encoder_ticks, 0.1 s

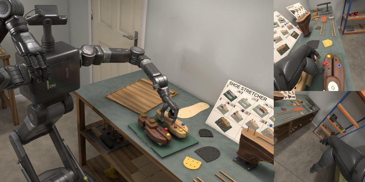R joints 128 48 -64 82 -94 115 -147, 422 -305 578, 0 0 -100, 100 0 0, 96, tips 15 -12 123, 21 106 124, 4 106 125, -13 107 122, -28 104 102. L joints 66 72 -73 97 71 -40 53, 535 358 125, 11 -41 -90, -97 -25 0, 23, tips 15 -20 124, 15 -71 125, 7 -43 74, -10 -40 66, -22 -39 59. Torso joints 303. Base. Camera 1285 -775 1022, -58 67 -47, 73 68 6
3505,2594,1322,2984,976,3360,377,96,15,-12,123,21,106,124,4,106,125,-13,107,122,-28,104,102,2797,2872,1216,3155,2857,1591,2648,23,15,-20,124,15,-71,125,7,-43,74,-10,-40,66,-22,-39,59,303,0,0,2048

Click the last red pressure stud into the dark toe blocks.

3505,2594,1322,2984,975,3360,377,96,15,-12,123,21,106,124,4,106,125,-13,107,122,-28,104,102,2787,2878,1216,3150,2879,1615,2635,23,15,-20,124,16,-66,125,7,-44,73,-10,-40,65,-21,-39,60,303,0,0,2048
